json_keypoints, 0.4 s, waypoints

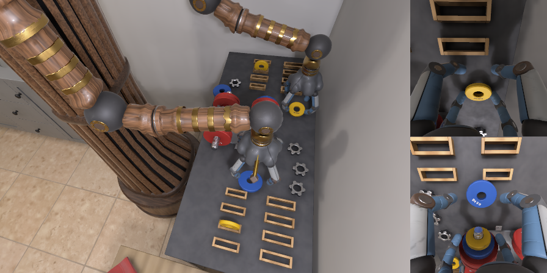R 598 -175 882, 0 5 -100, -70 71 4, 135, tips 0 -77 179, 77 0 179, 0 78 179, -78 0 179. L 733 181 822, 0 -1 -100, 70 71 0, 85, tips 0 52 179, 52 0 179, 4 -53 179, -53 2 178. Base. Camera 583 -547 1621, -21 50 -84, 96 26 -9
{"right": {"points": [597.7, -181.6, 1002.0, 652.8, -230.3, 879.4, 543.4, -119.9, 885.0], "thumb": [0.0, -77.0, 178.8], "index": [76.5, 0.1, 179.1], "middle": [0.0, 78.0, 178.7], "ring": [-77.8, 0.1, 178.7]}, "left": {"points": [733.0, 181.8, 942.1, 770.3, 218.3, 822.0, 696.2, 143.6, 822.3], "thumb": [0.0, 52.0, 179.0], "index": [51.7, 0.0, 178.7], "middle": [3.8, -52.8, 178.5], "ring": [-52.7, 2.1, 178.2]}, "base": [0.0, 0.0, 0.000]}

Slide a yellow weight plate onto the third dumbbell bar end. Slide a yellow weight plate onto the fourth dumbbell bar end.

{"right": {"points": [597.6, -181.7, 1002.2, 652.8, -230.4, 879.6, 543.2, -119.9, 885.2], "thumb": [0.0, -77.5, 178.9], "index": [76.8, 0.1, 179.0], "middle": [0.1, 77.6, 178.7], "ring": [-77.9, 0.4, 178.7]}, "left": {"points": [731.7, 180.0, 939.4, 763.7, 211.9, 819.5, 700.1, 148.0, 819.4], "thumb": [0.0, 55.0, 179.0], "index": [54.9, 0.0, 178.8], "middle": [-27.2, -14.2, 158.5], "ring": [-14.3, -26.4, 159.3]}, "base": [0.0, -0.1, 0.000]}
